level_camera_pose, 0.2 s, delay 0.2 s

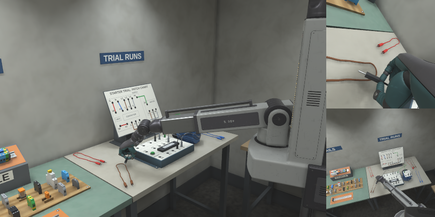R -202 637 1306, 4 99 11, -95 0 30, 0, tips 18 39 103, 20 54 103, 7 33 78, -8 29 70, -17 31 62. Base. Camera 667, 0 26 97, 100 1 0
R450659576504599511405500530000t500500500i500500500m500500500r500500500l500500500 B500500500

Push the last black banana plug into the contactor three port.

R450657577t500503499i501496498m500500498r500500498l501500500
